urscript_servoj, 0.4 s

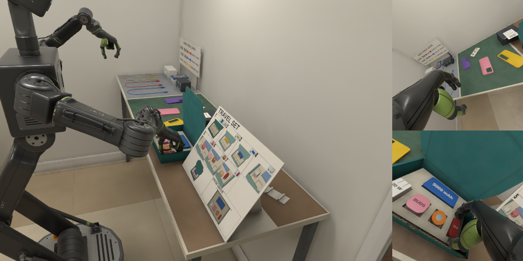R joints 72 36 -96 109 34 -73 86, 492 -98 31, 0 2 -100, 100 -1 0, 56, tips 15 11 124, 24 82 126, 6 82 126, -10 42 58, -22 40 53. L joints 124 100 -84 123 84 -97 35, 328 454 330, 0 0 -100, -96 -27 0, 45, tips 15 -17 124, 24 -76 125, 6 -77 125, -10 -40 66, -21 -39 60. Torso joints 461. Base. Camera 181 -1074 680, 36 81 -47, 93 -37 6
servoj([1.2627, 0.6272, -1.6707, 1.9003, 0.5860, -1.2674, 1.4929]) # right
rq_move(106) # right
set_thumb([0.015, 0.011, 0.124]) # right
set_index([0.024, 0.082, 0.126]) # right
set_middle([0.006, 0.082, 0.126]) # right
set_ring([-0.010, 0.042, 0.058]) # right
set_little([-0.022, 0.040, 0.053]) # right
servoj([2.1605, 1.7506, -1.4603, 2.1542, 1.4625, -1.6912, 0.6128]) # left
rq_move(136) # left
set_thumb([0.015, -0.017, 0.124]) # left
set_index([0.024, -0.076, 0.125]) # left
set_middle([0.006, -0.077, 0.125]) # left
set_ring([-0.010, -0.040, 0.066]) # left
set_little([-0.021, -0.039, 0.060]) # left
set_torso([0.461])
set_base([0.000, 0.000, 0.0000])

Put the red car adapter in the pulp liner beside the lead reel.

servoj([1.2667, 0.6285, -1.6677, 1.8998, 0.5923, -1.2675, 1.4876]) # right
rq_move(98) # right
set_thumb([0.015, 0.009, 0.124]) # right
set_index([0.024, 0.083, 0.126]) # right
set_middle([0.006, 0.083, 0.126]) # right
set_ring([-0.010, 0.041, 0.064]) # right
set_little([-0.022, 0.039, 0.058]) # right
rq_move(135) # left
set_ring([-0.010, -0.040, 0.065]) # left
set_base([0.000, 0.000, 0.0001])
